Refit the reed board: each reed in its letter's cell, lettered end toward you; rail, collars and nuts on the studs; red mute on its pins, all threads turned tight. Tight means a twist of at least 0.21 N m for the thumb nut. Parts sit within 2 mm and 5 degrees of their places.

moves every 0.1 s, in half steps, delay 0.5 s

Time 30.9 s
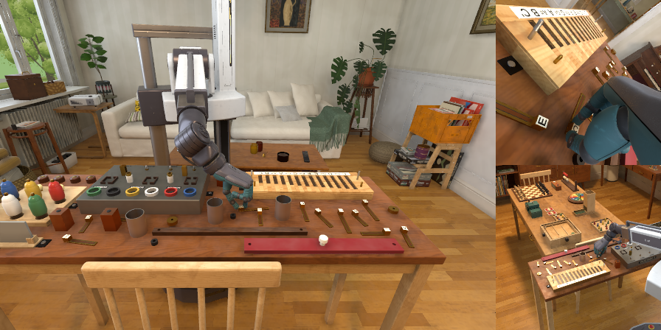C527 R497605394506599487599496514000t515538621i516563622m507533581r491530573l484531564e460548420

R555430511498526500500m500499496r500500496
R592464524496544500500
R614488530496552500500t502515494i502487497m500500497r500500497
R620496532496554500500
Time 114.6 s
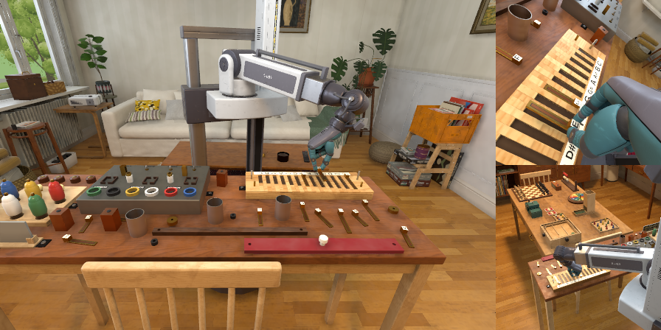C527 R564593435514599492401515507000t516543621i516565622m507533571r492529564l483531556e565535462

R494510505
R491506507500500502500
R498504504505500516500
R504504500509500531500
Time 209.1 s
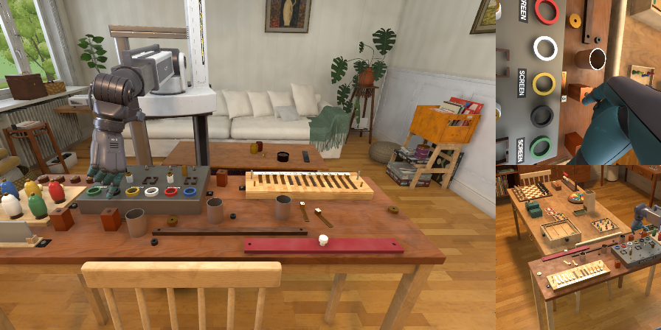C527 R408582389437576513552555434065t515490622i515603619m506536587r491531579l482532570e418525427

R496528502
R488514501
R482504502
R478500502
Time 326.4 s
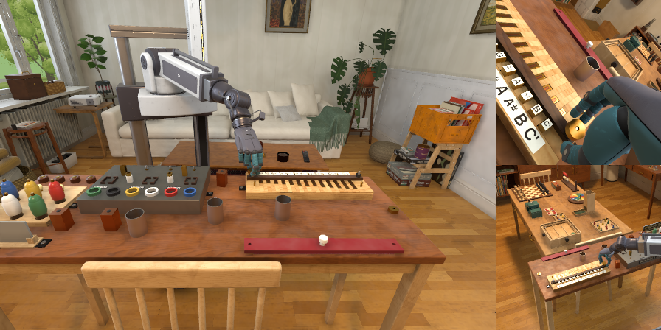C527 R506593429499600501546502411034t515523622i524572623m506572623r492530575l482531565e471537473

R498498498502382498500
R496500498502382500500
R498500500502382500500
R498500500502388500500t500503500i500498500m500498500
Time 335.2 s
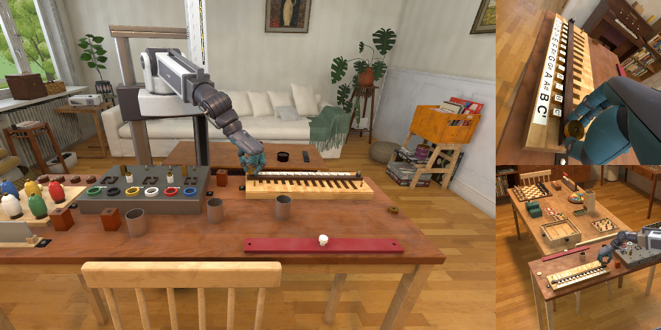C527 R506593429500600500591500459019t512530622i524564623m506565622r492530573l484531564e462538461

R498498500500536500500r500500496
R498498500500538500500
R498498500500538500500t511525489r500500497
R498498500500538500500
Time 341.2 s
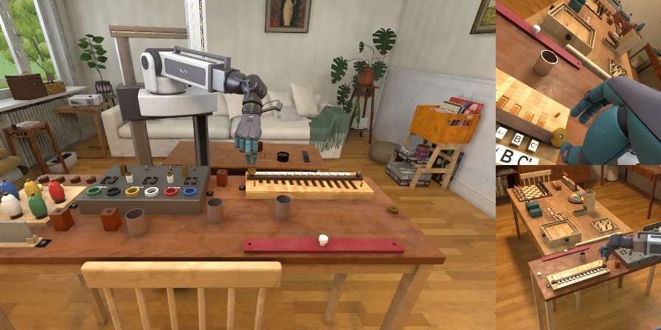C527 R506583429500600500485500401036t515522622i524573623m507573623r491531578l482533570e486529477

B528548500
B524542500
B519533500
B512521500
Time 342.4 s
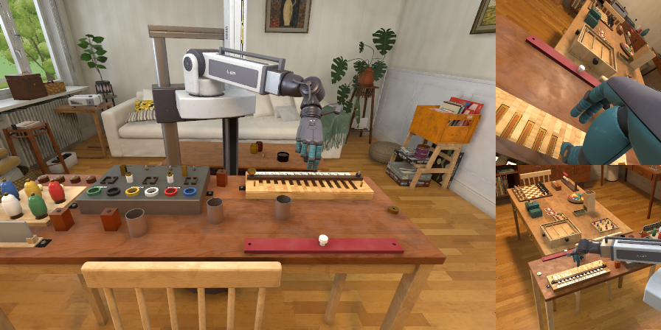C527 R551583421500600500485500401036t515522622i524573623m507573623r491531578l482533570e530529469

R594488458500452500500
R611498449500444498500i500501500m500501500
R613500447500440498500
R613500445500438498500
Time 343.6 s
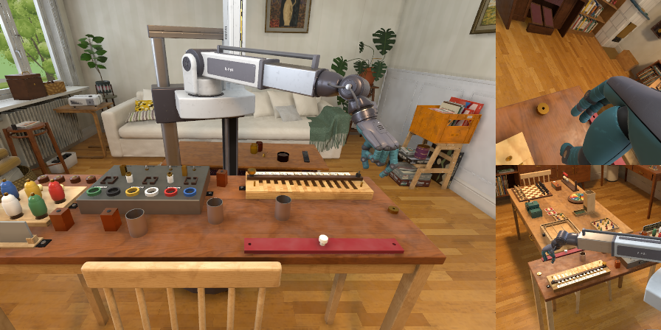C527 R595579401498600500558501419039t515521622i524575623m507575623r491531578l482533570e556525442

hold
hold
hold
R500518504
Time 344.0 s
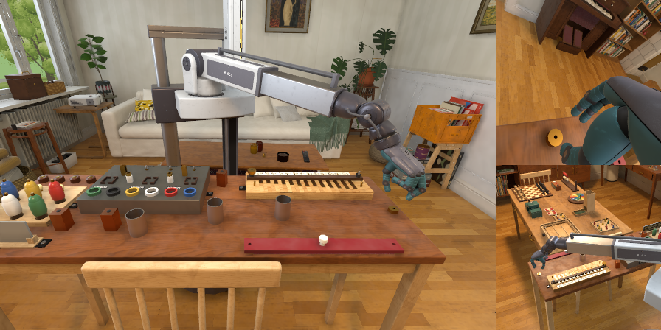C527 R609593395499600500576501435039t515521622i524575623m507575623r491531578l482533570e565538431

R499534506500500498500
R498540504
R496534502
R498518502
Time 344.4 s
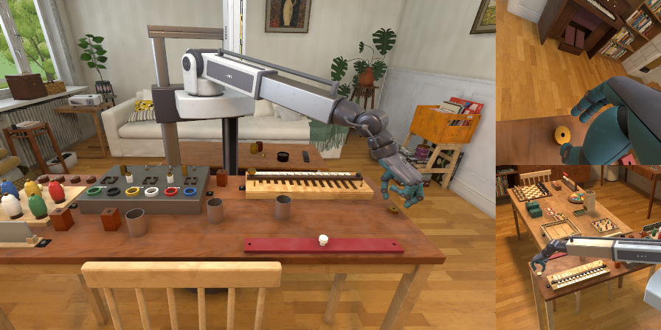C527 R609598395500600500576500436039t515521622i524575623m507575623r491531578l482533570e565542430

R498506502
hold
Rt500502500i500499500m500498500
Rt500506500i500496500m500495500
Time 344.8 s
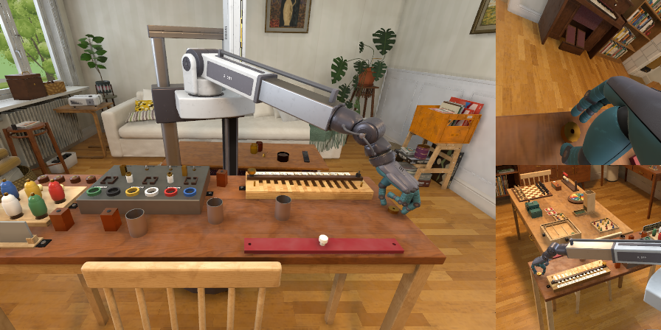C527 R609604395500600500576500436039t515521622i524575623m507575623r491531578l482533570e564547430

hold
Rt500505500i500496500m500495500
Rt500504500i500496500m500495500
Rt500504500i500496500m500495500
Rt500504500i500496500m500495500
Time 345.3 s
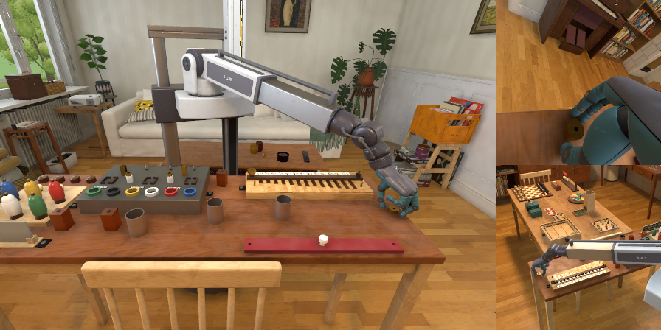C527 R609606395500600500576500436037t515522622i524574623m507574623r491531578l482533570e564549430

Rt500502500i500496500m500499500
Rt500500499i500496500
Ri500496500
Rt500503499i500499500m500498499
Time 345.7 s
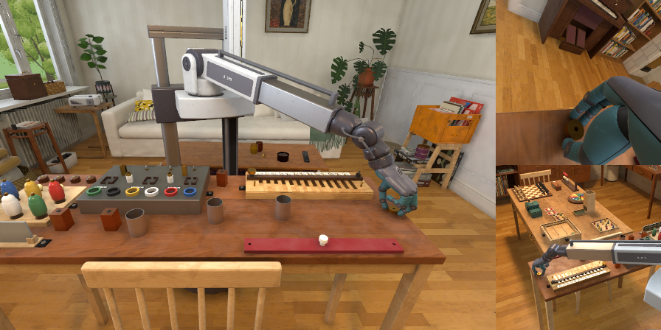C527 R609606395500600500576500436025t515528622i524569623m507567623r491531578l482533570e564549430

Rt501509498i499499499m500496498r500499498l501499500
Rt501510498m500496499r500499496l501499496
Rt501510498i499497499m499495499
Ri500495499r500499496l502499496
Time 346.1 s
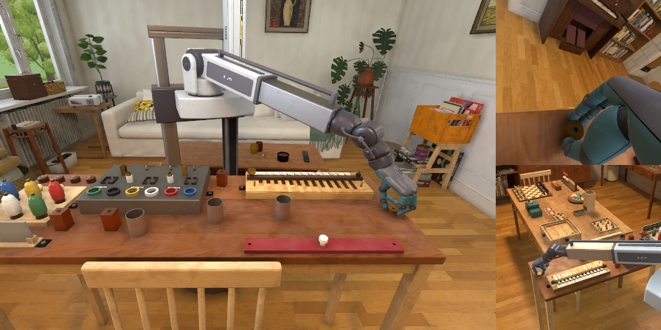C527 R609606395500600500576500436023t515528622i524565623m507567623r491531578l482533570e564549430

Rm499494498r500499496l502500496
Rm500494498r500499496l502500496
R498496502
R498478502i499497499r500499496l500499496
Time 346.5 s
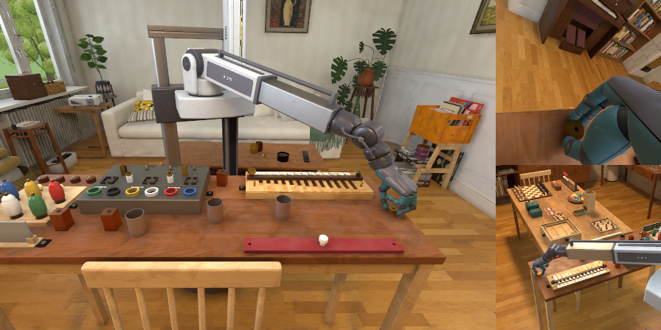C527 R609606395500600500576500436021t515530622i523565623m507566623r491531576l482532568e564549430

R498454504500498500500
R495428514500490500500r500499496l500500497
R488412529500476500500t500509497r500499496
R477424558500456500500t500510497i499496500m500494498r500500496l501501498
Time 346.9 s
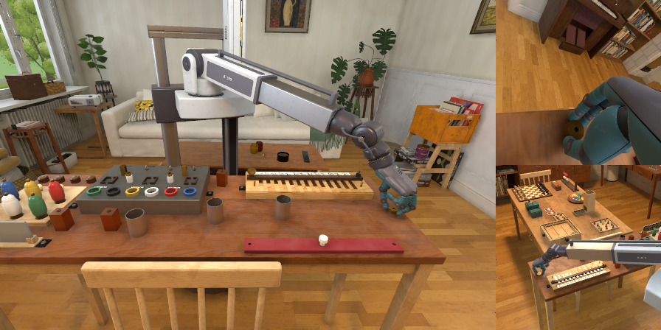C527 R609606395500600500576500436020t515530622i524564623m506566623r492530572l484531563e564549430

R469448582500436500500t500511496i499495499r500500496
R464472593500424500500t501512496i499494499m500493497
R464490595502422500500r500500497
R466498591502426500500
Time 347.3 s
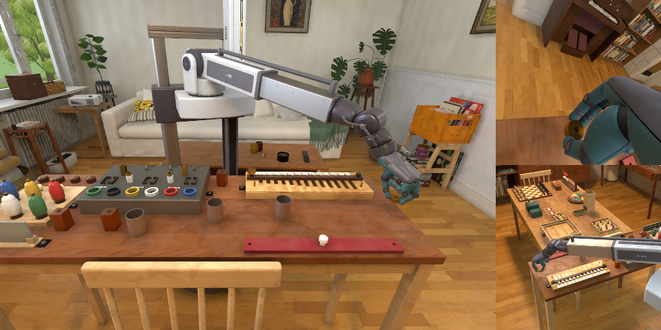C527 R608594397500600500580500440020t515530622i524565622m506566623r492529568l483531559e563541431

R469502584502432498500
R477514560502452498500
R487522531502474500500
R493518513502488502500
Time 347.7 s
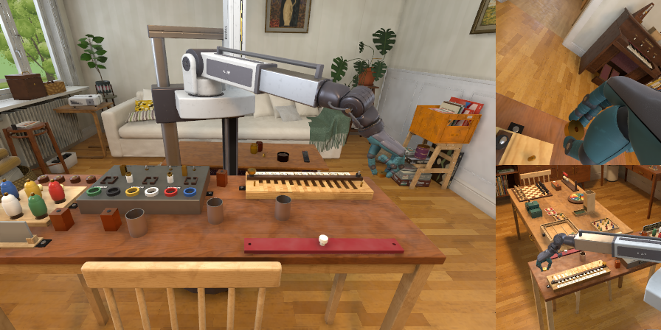C527 R601585414500600499599500483020t515530622i523564623m506566623r492528565l484531557e554531436

hold
hold
hold
R496504504
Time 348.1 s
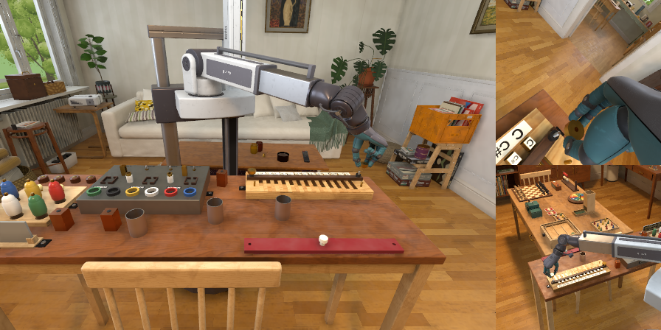C527 R596586429501600499597499524020t515530622i523564623m506566623r492528565l484531556e549532440

R494510505500500498500
R496510506
R498506502
R500504500
R500504500
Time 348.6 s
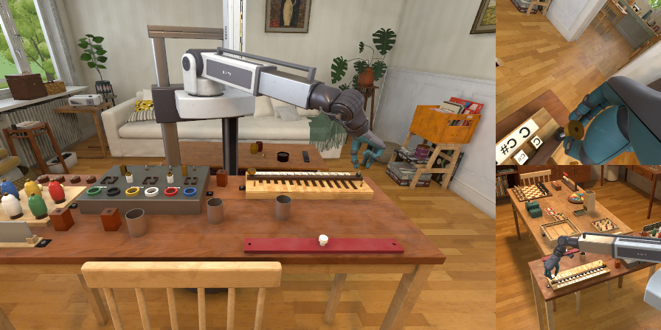C527 R596588430500600500596500527020t515530622i523564623m506566623r492528565l484531556e550533440

R500504502
R498504502
R498506502
R498506502
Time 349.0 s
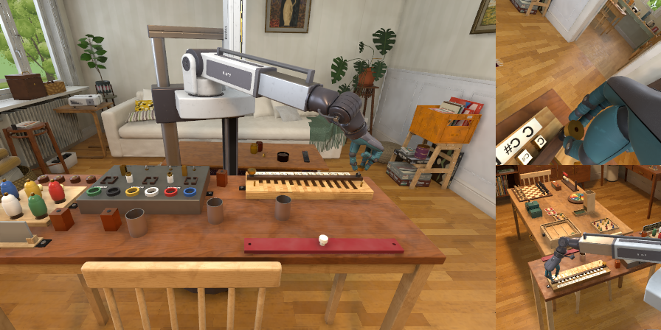C527 R595590430501600500596499527020t515530622i523564623m506566623r492528565l484531556e549535440

hold
hold
hold
R498502502t501519493i499492498m499490496r500501498
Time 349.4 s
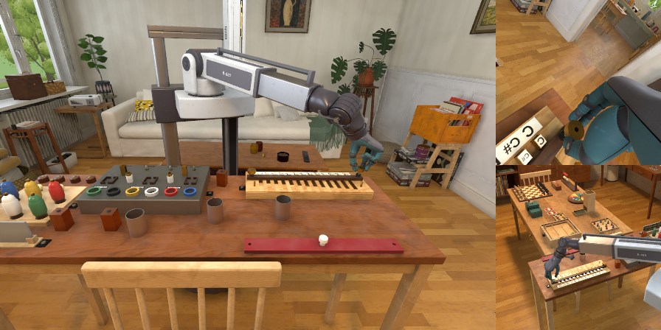C527 R595591430501600500596499527020t515530622i523564623m506565623r492528565l484531556e549536440

R498504502t502524490i499488497m499487495
R498504504t502525490m499486495
R498504504500502500500
R498502502500516500500
R500500502500536500500
R500500504500568500500
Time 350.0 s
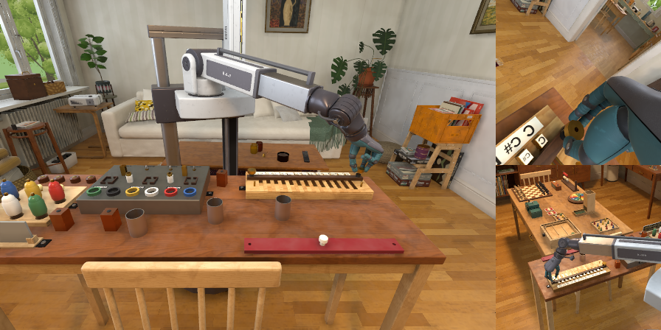C527 R595591430501600500596499527019t515530622i523564623m506565623r492529565l484531556e549537440

R498500502500596502500
R498498504500606500500
R500498504498606500500
R500500504498604500500
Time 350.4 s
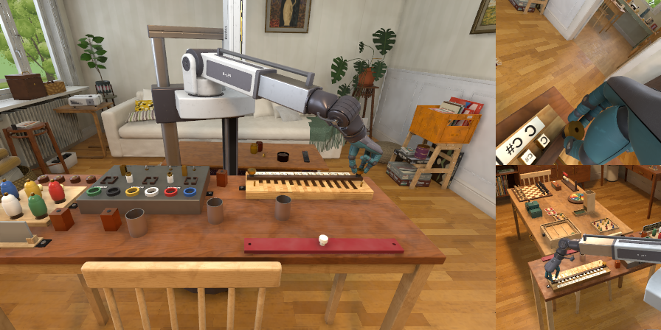C527 R595592431501600500597499523018t514531622i524562623m506565623r492529565l484531556e549537441

R500500504498602500500t505524490m500484493
R500498504498606502500
R500498502498612502500
R500498502498614502500
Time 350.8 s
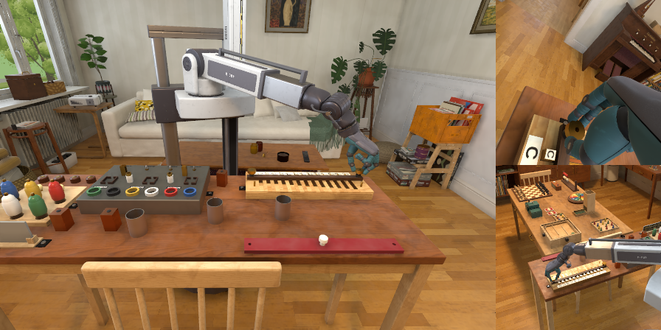C527 R596592431500600501592501462018t513531622i524562623m506566623r492529565l484531556e547537457

R500498502500614502500
R500498502500614502500
R498500502500614502500
R498500502502616502500
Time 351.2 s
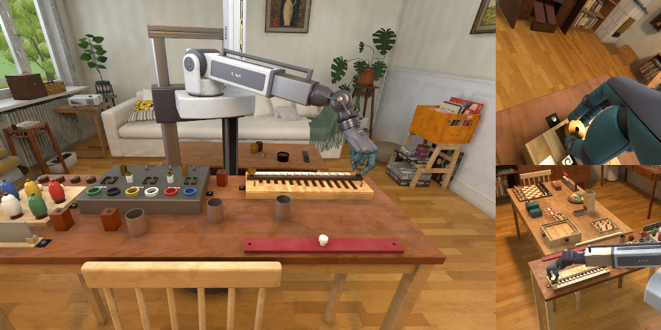C527 R596592431501600501540501408018t514532622i525563623m506567623r492529565l484531556e558537471

R498498502502616502500
R500498504502584502500t503523490i497488496
R500498504502538502500
hold
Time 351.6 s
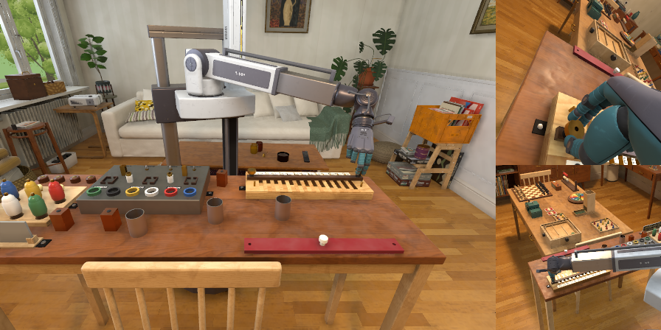C527 R596592430501600500458501409018t515532622i525563623m507566623r492529565l484531556e579538472

hold
R496498502t501516494i498490498m499489496
R496498502500496500500t500505499i499497500m500497499r500500499l500500501
R496498502500486500500t499500500i500501500m500501500r500499500l499500500
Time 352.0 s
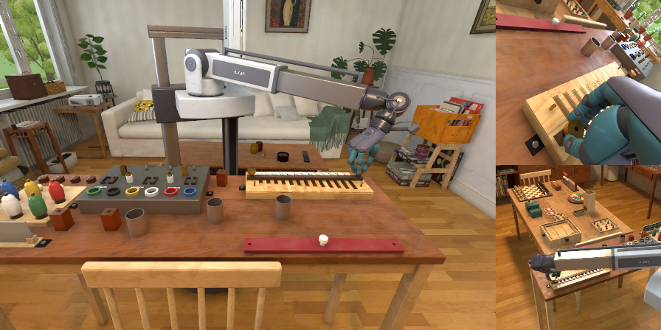C527 R596592430501600500407500464018t516532622i525564623m507566623r492529565l484531556e596538459

R496498502500472500500t500500499r499500500l501500500
R498500502500440498500i500501500m500502500r500501500l501500500
R498500502500408498500t499500500i500501500r500501500l501500500
R498498504500394500500t499498500i500503500m500504500
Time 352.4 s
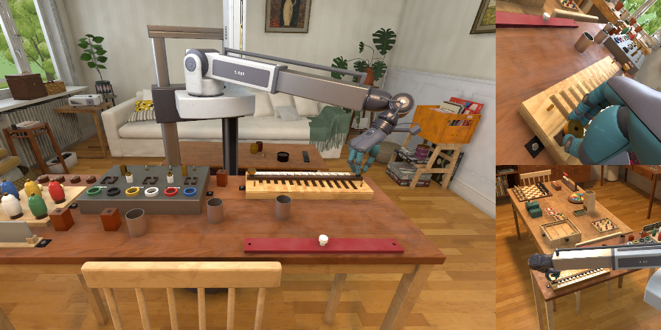C527 R596592430500600500405500467018t517531622i524564623m507566623r492529565l484531556e597538458

R498498504500390500500t498493500i500507500m500506500r500500503l500500505
R498500504498390500500m500505500r499501507l499500505
R496500504498390500500t499496500i500504500m500502500l499500509
R496500504498390498500t499499500i499500500m500499500r499502505l500499507
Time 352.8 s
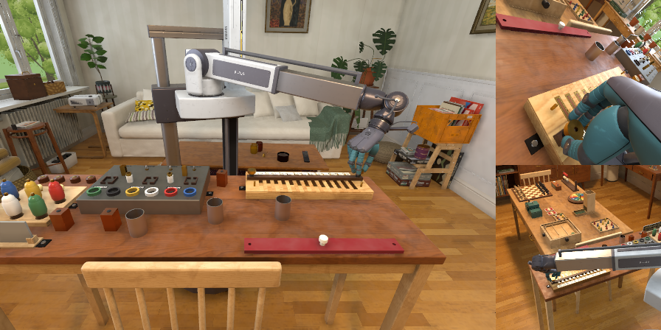C527 R596592430501600500416501446022t517529622i524566623m507567623r492529565l484531556e593538463

R496498502498390498500r500501503l500500506
R496498502498392498500r500501503l500500505
R496498502498396498500r500500502
R496498500500398498500r500500502
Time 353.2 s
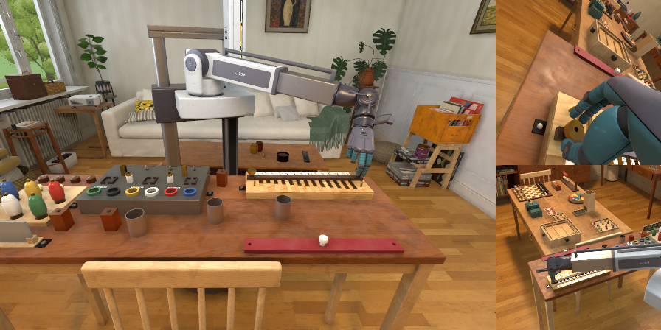C527 R596592430500600501478501402034t516524622i524572623m507573623r492529569l483531559e574537472

R496498500500396498500r500500502l500501502
R496498498500394496500
R496498498500392496500
R498498498500390496500l500501502
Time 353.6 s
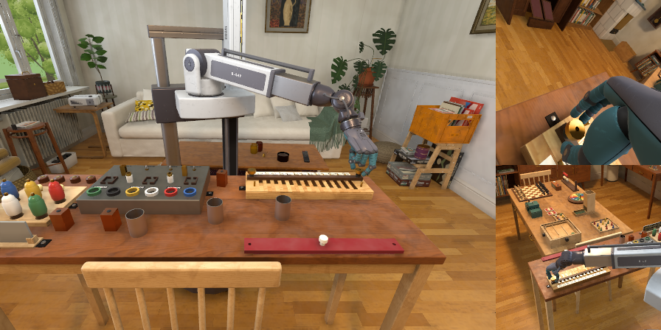C527 R596593431499600501555501417034t515523622i523572623m507572623r492531575l483531566e555537468

R498498500500392498500
R498498500502390498500
R496498498502390500500t500501500i500499500m500498500
R496500498502402500500t500505500i500495500m500495500
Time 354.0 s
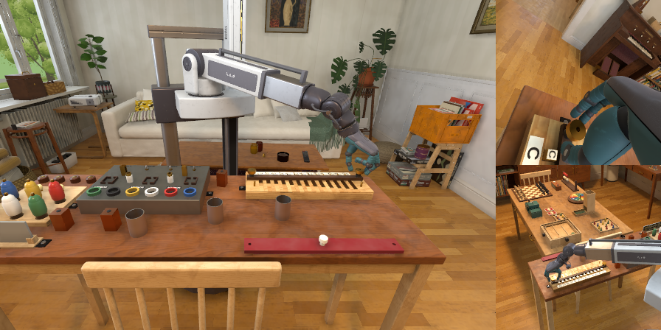C527 R595593431499600500597501477034t515523622i523572623m507572623r491531578l482531569e547537453

R498500500502420500500m500494500
R498498500500444500500t500505500i500495500m500494500
R498498500500470500500t500504500i500495500m500494500
R498500500500486500500t500499500i500495500m500494500
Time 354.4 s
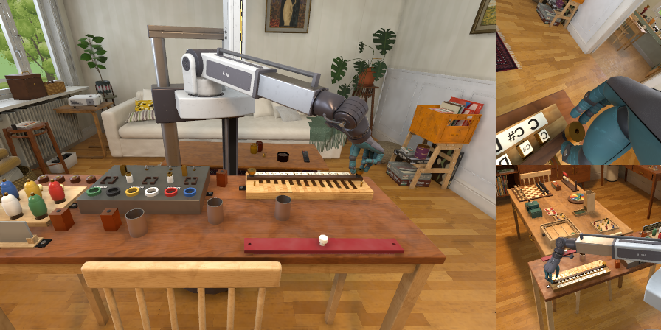C527 R595592431500600500584500554034t515523622i523572623m507572623r491532578l482532570e554537434

Ri500494500m500500499
R498500500500500500500i500494499
R498500500500504500500t499503500i500499500m500496499
R498500500500514500500t500513497i499495499m499490498r500499497l501500498
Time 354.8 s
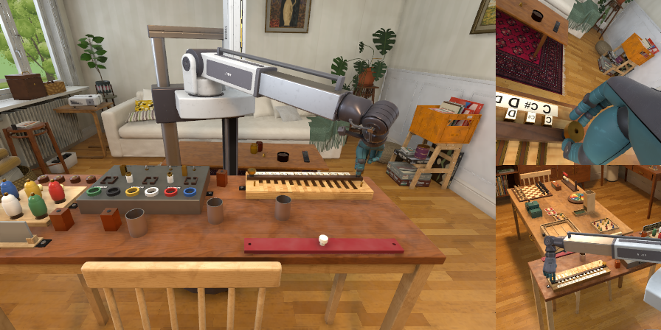C527 R595592430500600500540500592025t515527622i523567623m507566623r491532579l482532570e567537424

R498500502500530500500t502522492i498490497m499486495r500499496l501499496
R498500502500562500500t503526490i498486496m499484493l502499496
R498500502500594500500t503523491i498488497m499485494r500499496l502499496
R498500502498612498500t501519494i498490498m499487495r500499496l502500496
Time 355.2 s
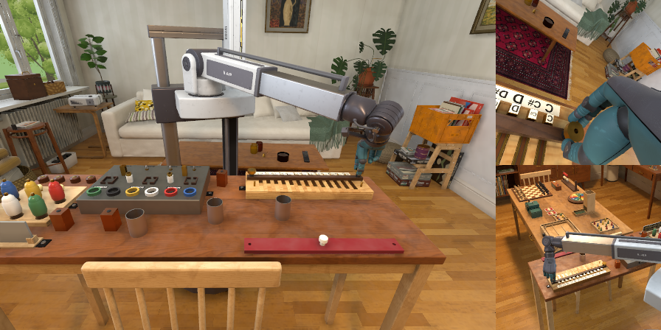C527 R595592430500600500535500594023t516526622i524562623m507565623r491532579l482532570e568537424

R498500502498616498500t502521492i498489497m499485494r500499496l501499496
R498500502498618500500t502524490i498487496m500484493r500499496l501499496
R498500502498616500500t503525490r500499496l500499496
R496500502498610500500m499483493r500499496
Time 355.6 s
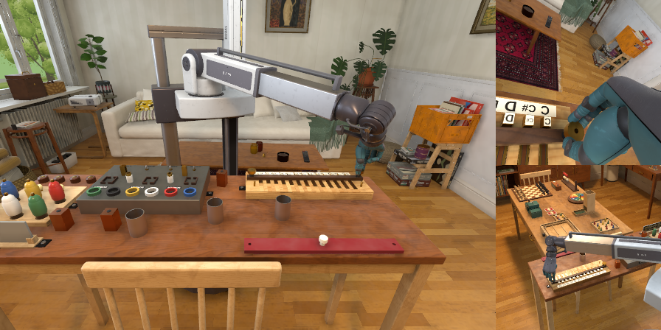C527 R595592431500600500557500582018t516529622i524561623m506563623r492531576l483531567e562538426

R496500504498606500500r500499496
R498500504498602500500t503523490i497486496m498482492r500499496l500501498
R498500504498600500500
R498500504498602502500t502523491r500500496
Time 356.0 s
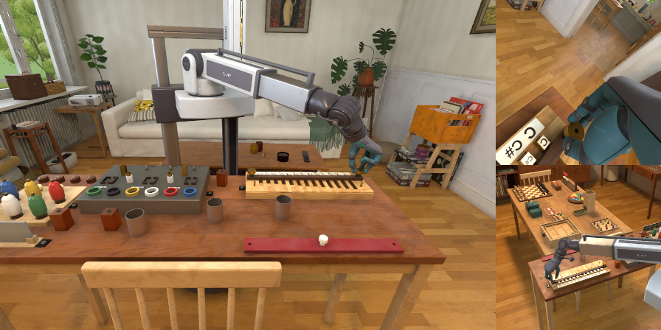C527 R596592431500600501599500512018t515529622i524561623m506563624r492530572l484530562e548537444

R498500502498608502500
R498500502498614502500
R498500502500616502500
R498498502500616502500
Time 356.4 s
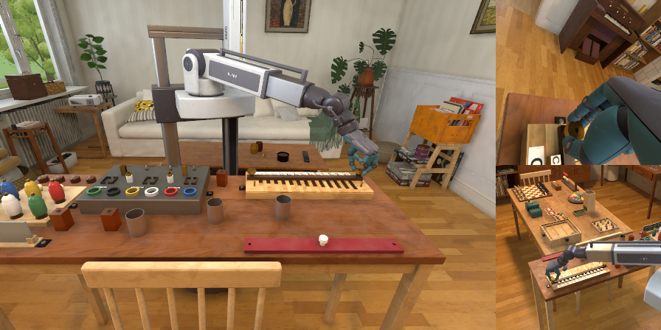C527 R596593430500600501578501438018t516530622i524562623m505564624r492528568l483530559e549537463

R498500504500616504500
R498500504502618504500
R498500504502618502500
R498500504502602502500t500524490r500501498
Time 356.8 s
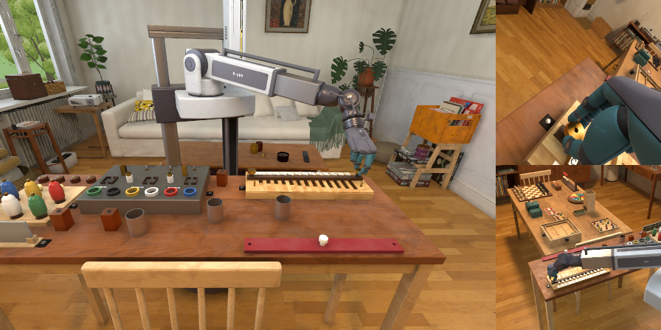C527 R596593430502600501510501401018t516530622i524562623m505564624r492528565l483531557e565538473

R498498504502558502500
R500498504502520502500
hold
hold
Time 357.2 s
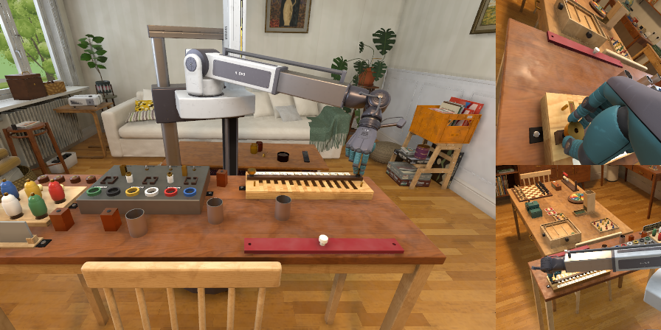C527 R596593430502600500431501427018t516530622i524561623m505563624r492528565l483531557e587538467

Rt500516495i499491498m500489496
R499498506502496500500t500504499i500498500m500497499r500500499
R499498506502486500500t500499500i500501500m500501500r500499500
R499500506500472500500r499500500
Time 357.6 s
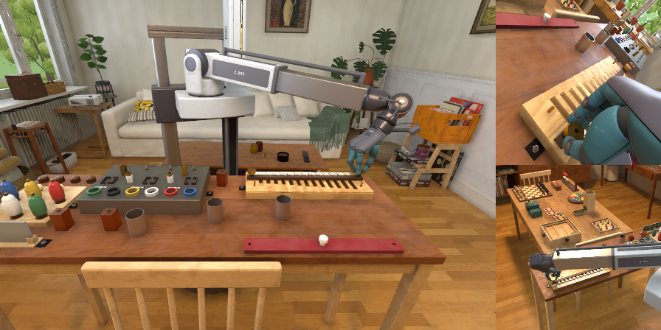C527 R596593429501600499405501467018t515529622i524561623m505563624r492529565l483531557e596538458

R500500504500440500500t499499500i499501500m500501500r500500499
R500500504500410500500r500501500
R500500504500394500500t499496500i500502500m500504500
R499500506500390500500t499493499i500511500m500508499r500500503l500500505
R499500506498390500500i500513500m501508499r499501507
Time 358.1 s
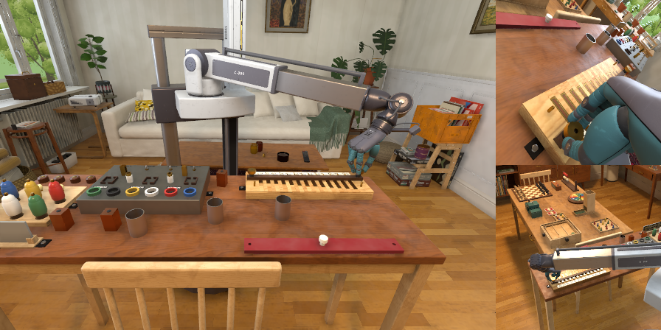C527 R595592430500600500407501464020t516528622i524562623m505564624r492529565l483531557e596538458

R498500504498390498500t500498500i500507499m501504499l499501509
R496500504498392498500t500501500i500500499l500501507
R496498504498392498500m500499500r500501503l500501505
R496498504498392498500i500498500m500499500r500501503l500501504
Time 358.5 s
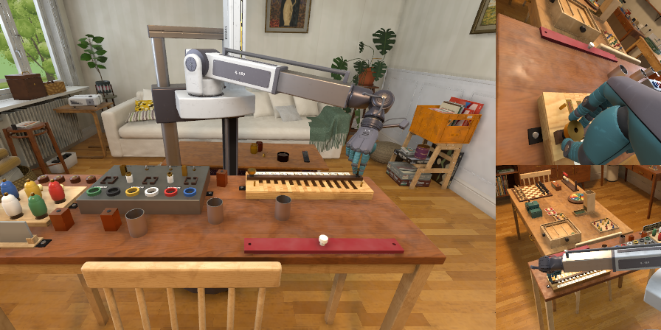C527 R596593430500600501442501419024t516526622i524565623m505566624r493529565l483531557e584538469

R496498502498396498500r500501503
R496500502500398498500r499501503
R496500500500396498500l500501502
R496498500500396498500r500500501
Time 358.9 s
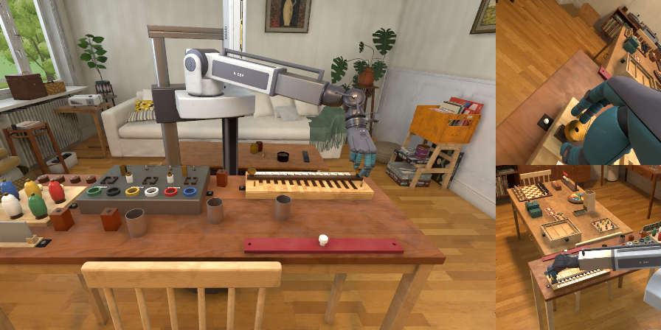C527 R596593430500600501517501402037t515522622i524574623m506573623r492530573l482531565e564538472

R498498500500394498500l500500502
R498498500500392498500
R498500500502390498500
R498500502502390498500
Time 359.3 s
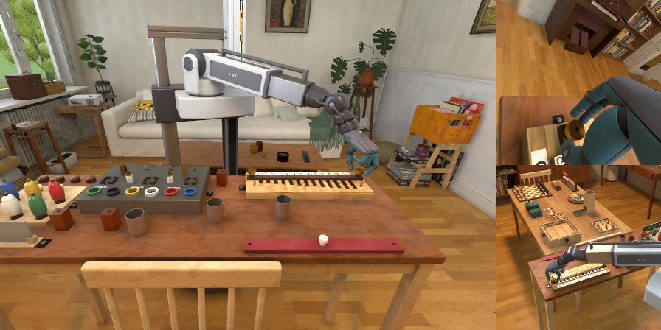C527 R596593431499600501581501442035t515523622i524573623m506572623r492531577l482532568e549537462

R498500500502392498500i500501500m500499500
R498500500502402500500t500504500i500497500m500495500
R498500500502418500500
R498498502502444500500t500504500m500495500
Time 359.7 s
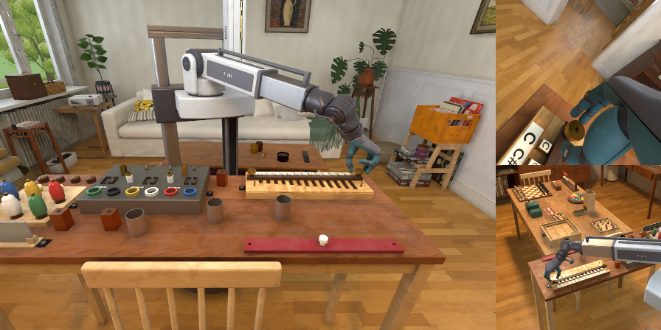C527 R595593431499600499599501515035t515522622i524572623m506572623r491532578l482532570e548537444

R498498502500470500500t500504500i500497500m500495500
R498500502500486500500t500504500i500497500m500495500
Ri500497500m500495500
Rt500499500i500497500m500500499
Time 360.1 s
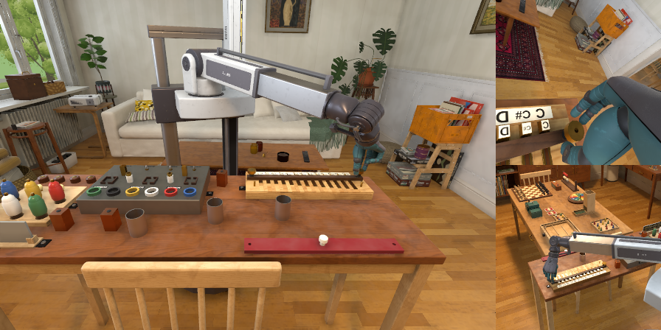C527 R595593430501600500561500579034t515523622i524572623m506571623r492532578l482532570e561538427

R498500500500502500500i500497500
R498500500500514500500i500496500
R498500502500530500500i500496500
R498500504500562500500i500496500m501500500
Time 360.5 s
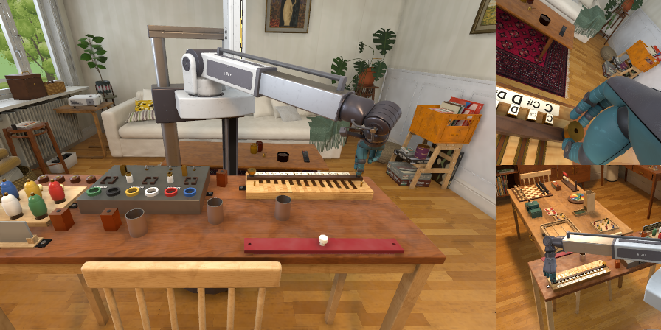C527 R595592430501600500537500593024t515527622i524568623m506565623r492532578l482532570e567538424

R498500502500594500500t500504499i500499500m500499500
R498500502500610500500t501513497i499496499m500494498r500499497l501500498
R498500502498616500500t502522492i498491497m499489496r500499496l502499496
R500500502498616500500t503524490i498487496m499487494r500499496
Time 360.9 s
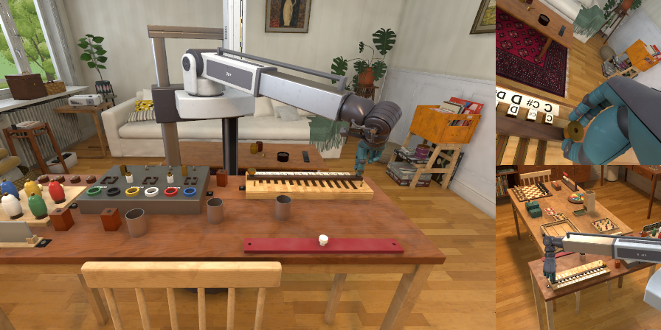C527 R595592430501600500540499592024t515527622i524565623m506566623r492532578l482532570e567538424

R500500502498614500500t502522491r500499496l502500496
R500500502498610500500t502523491i497487496m500486495r500499496l502500496
R500498502496604500500m500487495r500499496
R500498502496600500500r500499496l501499496
